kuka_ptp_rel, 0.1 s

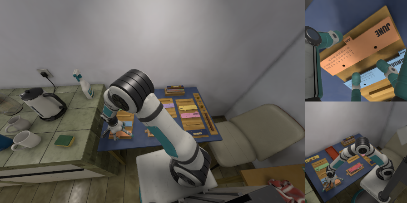R joints -43 38 111 0 31 57, 420 335 46, 0 0 -100, 97 -24 0, 79, tips 0 -48 146, 112 -36 129, 28 38 147, -28 38 147, -113 -36 129. Torso joints 702. Base. Camera 16 170 844, 62 -16 -77, -24 -97 0

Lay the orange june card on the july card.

PTP_REL {A1 0.07, A2 0.93, A3 -0.24, A4 -0.01, A5 -0.69, A6 -0.06}
GRIP(74.9)
SET_thumb({thumb_x 0.0, thumb_y -2.6, thumb_z 1.0})
SET_index({index_x 4.0, index_y -1.0, index_z -2.0})
SET_middle({middle_x 1.6, middle_y 1.6, middle_z 1.0})
SET_ring({ring_x -0.6, ring_y 2.3, ring_z 1.0})
SET_little({little_x -3.0, little_y -2.0, little_z -3.0})
